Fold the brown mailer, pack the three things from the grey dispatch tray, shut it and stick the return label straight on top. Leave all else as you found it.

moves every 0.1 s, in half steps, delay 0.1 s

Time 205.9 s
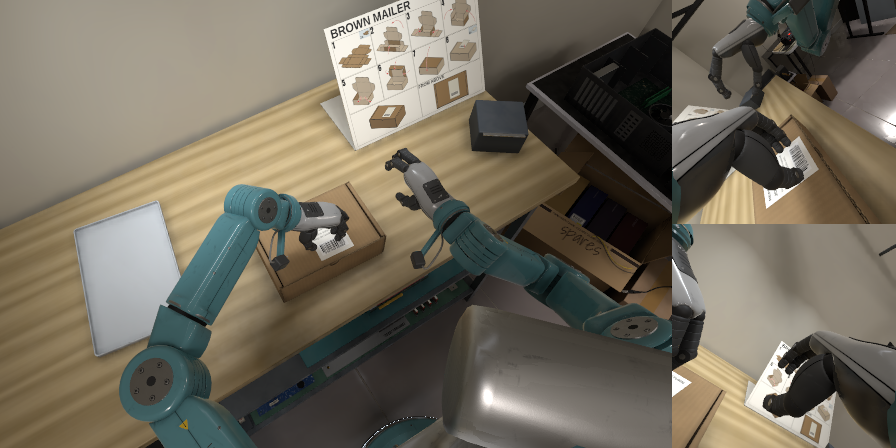C560 R523675374465573559474432568047t515516624i521577625m504578626e601705332 L485692351504600503411505454037t515479625i521427626m504427625e436652277

L415470469505498488500
L415470469505498488500
L415470469506498490500
L415472469506498490500
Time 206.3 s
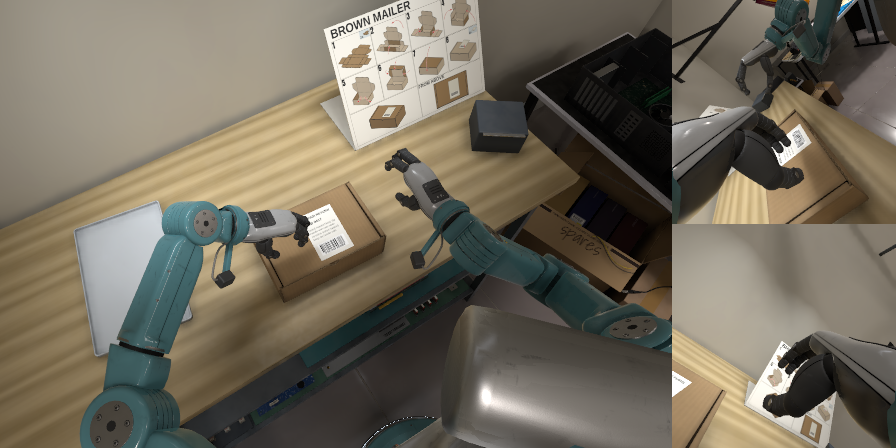C560 R523675374465573559473432568047t515516624i521577625m504578626e601705332 L468685344513599507413515453037t515479625i521427626m504427625e427653265

L420474470504498491500e477496460
L450484481502500492500e488494475
L483494494501500497500
hold
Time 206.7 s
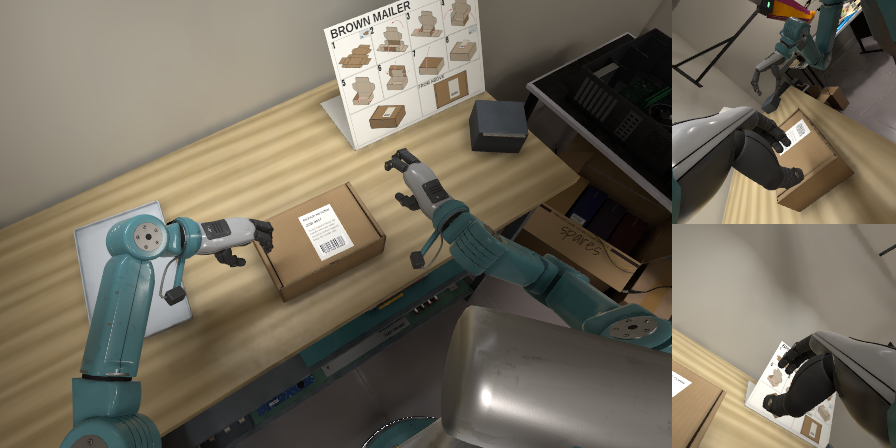C560 R522675374465573559473432568047t515516624i521577625m504578626e601705332 L454681339519598511414522453037t515479625i521427626m504427625e422653257

hold
hold
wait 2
R501498497
hold
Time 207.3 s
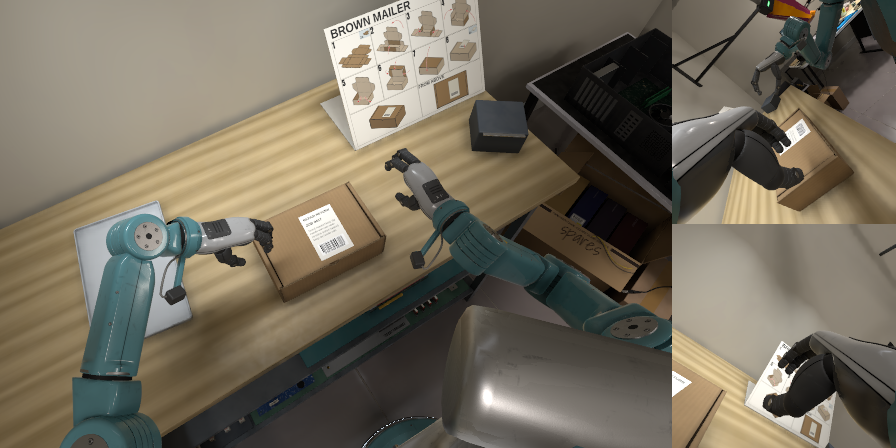C560 R523675374466573559473432569047t515516624i521577625m504578626e601705332 L455681339518598510414521453037t515479625i521427626m504427625e422653257

hold
hold
hold
hold
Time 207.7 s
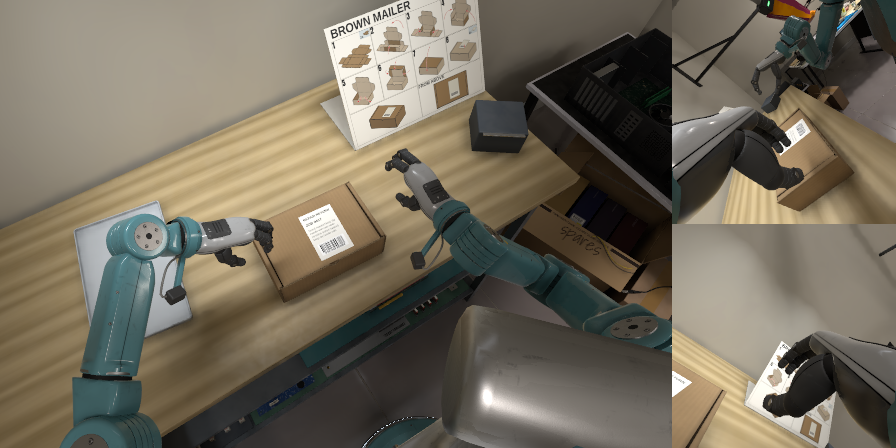C560 R523675373466573559473432568047t515516624i521577625m504578626e601705332 L455681339518598510414521453037t515479625i521427626m504427625e422653257

hold
hold
hold
hold
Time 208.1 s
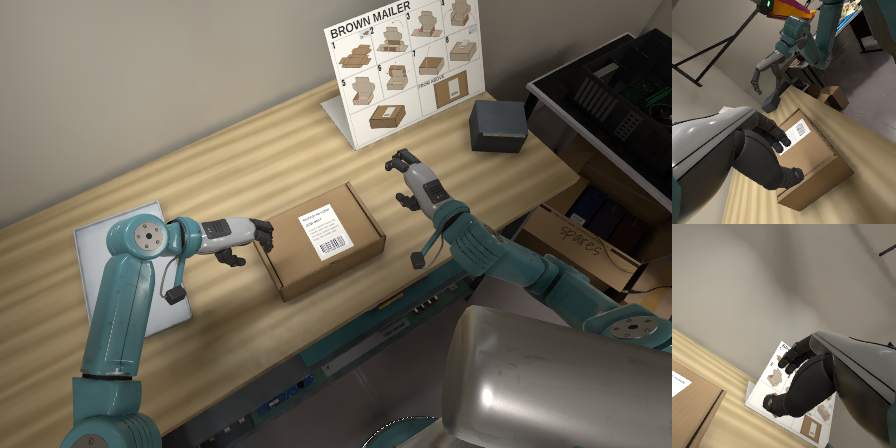C560 R523675373466573559473432568047t515516624i521577625m504578626e601705332 L455681339518598510414521453037t515479625i521427626m504427625e422653257

done
